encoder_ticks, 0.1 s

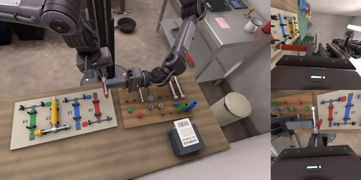R joints 77 34 -83 110 -80 -6 -16, 413 -40 1025, -1 23 -97, -1 -97 -23, 7. L joints 30 38 -53 87 -39 40 117, 459 -26 1024, 0 -100 0, 0 0 100, 19. Torso joints 840. Base. Camera 754 -50 1522, -44 21 -87, 23 97 11
2929,2439,1106,3302,1132,1980,1866,7,2388,2480,1441,3036,1608,2507,3380,19,840,0,0,2048

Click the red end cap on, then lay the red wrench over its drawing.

2930,2440,1107,3304,1132,1979,1867,0,2403,2524,1442,3045,1579,2501,3382,19,840,0,0,2048
